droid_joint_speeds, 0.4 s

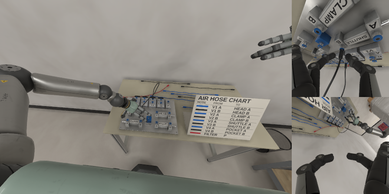R joints 144 59 -133 69 -76 70 -20, 562 -389 1361, 20 76 -62, -70 55 46, 30, tips 0 -25 129, 23 101 131, 0 23 131, -23 103 129. L joints 94 46 -124 116 -25 -15 16, 522 90 951, 32 -46 -82, 70 70 -12, 24, tips 0 22 145, 23 -99 132, 0 -20 146, -23 -99 132. Torso joints 832. Base. Head 6 49. Camera 133 6 1555, 65 7 -76, 10 -99 0

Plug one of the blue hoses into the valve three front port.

[0.01, -0.02, -0.02, -0.02, -0.01, 0.02, -0.01, 0.76, 0.000, 0.000, 0.000, 0.000, 0.000, 0.000, 0.000, 0.000, 0.000, 0.000, 0.000, 0.000, 0.25, 0.32, 0.16, 0.37, -0.35, 0.05, 0.14, 0.81, 0.000, 0.000, 0.000, 0.000, -0.003, -0.003, 0.000, 0.000, 0.000, 0.000, -0.003, -0.006, -0.005, 0.000, 0.000, 0.000, 0.00, 0.00]
